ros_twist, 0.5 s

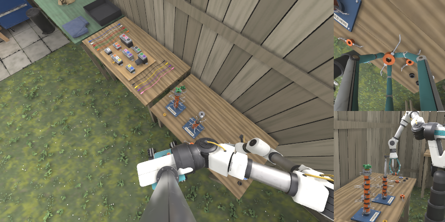R -19 -484 133, 3 20 -98, -81 -56 -14, 34, tips 0 -24 199, 20 12 199, -20 12 199. Base. Camera 42 -26 1163, 35 -9 -93, -27 -96 -1

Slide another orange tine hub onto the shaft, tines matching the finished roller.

twist: {linear: {x: 0.129, y: 0.008, z: 0.181}, angular: {x: 0.01, y: 0.01, z: 0.23}}
gripper: {position: 0.019}
thumb: {thumb_x: 0.000, thumb_y: 0.000, thumb_z: 0.000}
index: {index_x: 0.000, index_y: 0.000, index_z: 0.000}
middle: {middle_x: 0.000, middle_y: 0.000, middle_z: 0.000}
cmd_vel: {linear: {x: 0.000, y: 0.000}, angular: {z: 0.000}}
